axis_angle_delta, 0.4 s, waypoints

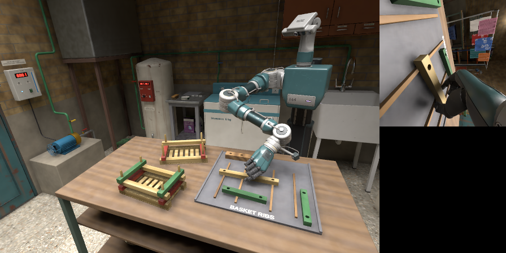R 597 -49 895, 17 -62 -76, 96 26 0, 21, tips 15 22 124, 16 73 126, 7 43 74, -10 40 66, -22 39 59. Base. Camera 1298 237 1427, -71 -60 -38, -62 78 -6

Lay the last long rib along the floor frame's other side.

position: 0.0 0.0 0.0; gripper: 1.1; thumb: 0.0 0.7 0.0; index: 0.0 -0.8 -0.1; middle: 0.0 0.0 0.0; ring: -0.1 -0.1 0.0; little: 0.0 0.0 0.0
